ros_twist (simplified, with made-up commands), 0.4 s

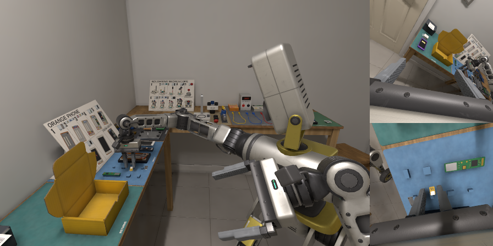R 375 -561 818, 1 5 -100, 76 -64 -3, 25. L 428 41 1034, 56 -71 -42, -57 -70 43, 110. Camera 686 258 1322, -58 -74 -34, -78 62 -2

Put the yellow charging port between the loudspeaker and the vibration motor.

right_twist: {linear: {x: 0.001, y: 0.002, z: -0.002}, angular: {x: -0.02, y: 0.01, z: 0.03}}
right_gripper: {position: 0.025}
left_twist: {linear: {x: 0.000, y: 0.000, z: 0.000}, angular: {x: 0.00, y: 0.00, z: 0.00}}
left_gripper: {position: 0.110}
